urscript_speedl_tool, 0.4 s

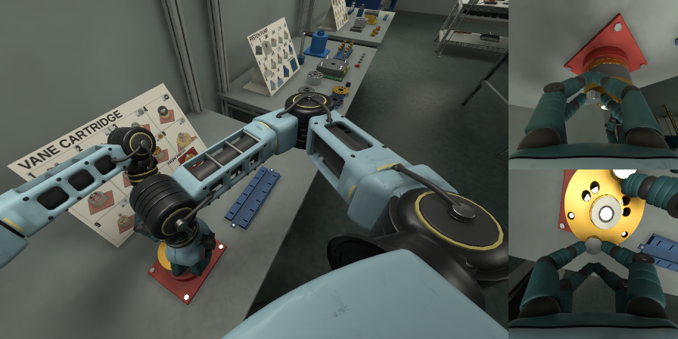R -122 460 139, 0 100 0, 20 0 98, 17, tips 18 -16 130, 19 17 130, -19 6 130, -19 -4 131. L -220 469 204, 13 88 -45, 96 0 27, 0, tips 19 4 129, 19 -5 130, -19 -17 130, -19 17 131. Base. Camera 574, 0 76 65, 100 0 0

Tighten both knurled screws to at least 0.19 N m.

speedl(in_tool([0.000, 0.000, 0.000, 0.00, 0.00, 0.00]), a=5) # right
rq_move(249) # right
set_thumb([0.000, 0.000, 0.000]) # right
set_index([0.000, 0.000, 0.000]) # right
set_middle([0.000, 0.000, 0.000]) # right
set_ring([0.000, 0.000, 0.000]) # right
speedl(in_tool([-0.001, 0.001, 0.000, 0.00, 0.00, 0.00]), a=5) # left
rq_move(181) # left
set_thumb([0.000, 0.091, 0.031]) # left
set_index([0.000, -0.114, 0.051]) # left
set_middle([0.000, -0.100, 0.046]) # left
set_ring([0.000, 0.100, 0.046]) # left
set_base([0.000, 0.000, 0.000])
